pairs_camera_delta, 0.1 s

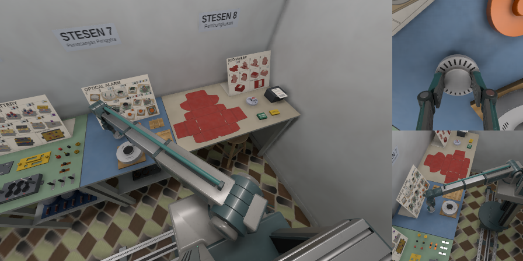R -532 12 954, 0 59 81, 99 14 -10, 40. Base. Camera 830, 0 -59 -81

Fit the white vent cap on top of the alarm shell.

position x=+19 y=-9 z=-52 grip=-10 | base forward=+0 left=+0 turn_left=+0.0
